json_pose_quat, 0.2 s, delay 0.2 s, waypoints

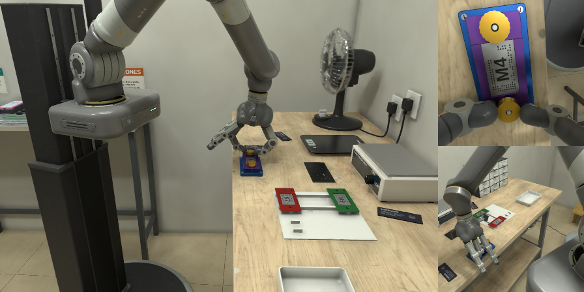R 444 205 34, -10 -1 -99, -98 -14 11, 21, tips 0 -26 158, 30 123 158, 0 19 159, -30 123 158. Camera 705 -758 459, -33 87 -38, 94 35 -1
{"arm": {"position": [0.444, 0.205, 0.034], "rotation": [0.039, 0.755, -0.654, -0.036], "gripper": 0.021, "thumb": [0.000, -0.026, 0.158], "index": [0.030, 0.123, 0.158], "middle": [0.000, 0.019, 0.159], "ring": [-0.030, 0.123, 0.158]}}

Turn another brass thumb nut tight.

{"arm": {"position": [0.444, 0.206, 0.033], "rotation": [0.028, 0.543, -0.838, -0.045], "gripper": 0.004, "thumb": [0.000, -0.015, 0.153], "index": [0.030, 0.111, 0.168], "middle": [0.000, 0.006, 0.153], "ring": [-0.030, 0.111, 0.168]}}
